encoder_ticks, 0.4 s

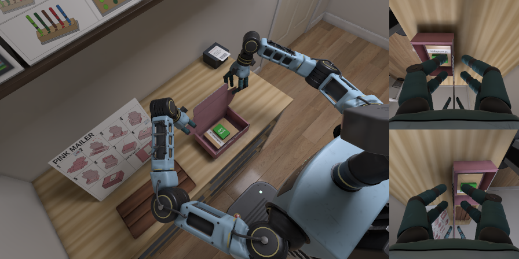R joints 63 38 -48 82 82 -98 -143, 547 -183 1001, 0 35 -94, -100 3 1, 25, tips 19 -21 131, 19 20 131, -19 21 131, -19 -20 131. L joints 71 29 -60 78 84 -92 -137, 553 96 1001, -1 -34 -94, 100 -2 0, 25, tips 18 21 131, 19 -21 131, -19 -21 131, -19 21 131. Torso joints 719. Base. Camera 177 306 1774, 38 -25 -89, -67 -74 -8
2766,2485,1497,2983,2980,936,424,25,19,-21,131,19,20,131,-19,21,131,-19,-20,131,2857,2378,1362,2932,3004,1000,484,25,18,21,131,19,-21,131,-19,-21,131,-19,21,131,719,0,0,2048

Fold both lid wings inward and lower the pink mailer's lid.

2756,2482,1493,2983,2973,948,424,25,19,-21,131,19,21,131,-19,21,131,-19,-21,131,2857,2377,1344,2928,3008,1018,483,26,18,21,131,19,-21,131,-19,-21,131,-19,21,132,719,0,0,2048
